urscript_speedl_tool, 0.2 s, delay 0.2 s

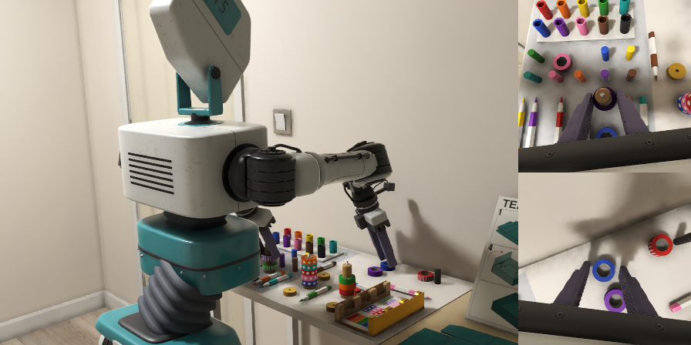R 345 588 1579, 34 94 7, 21 0 -98, 52. L 4 559 1590, 32 87 38, 76 0 -65, 41. Base. Camera 618, -1 20 98, 100 4 0

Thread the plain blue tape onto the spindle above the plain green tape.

speedl(in_tool([-0.002, 0.000, 0.010, 0.00, 0.00, 0.00]), a=5) # right
rq_move(151) # right
speedl(in_tool([-0.003, 0.000, 0.006, 0.00, 0.00, 0.00]), a=5) # left
rq_move(181) # left
set_base([0.000, 0.000, 0.00])
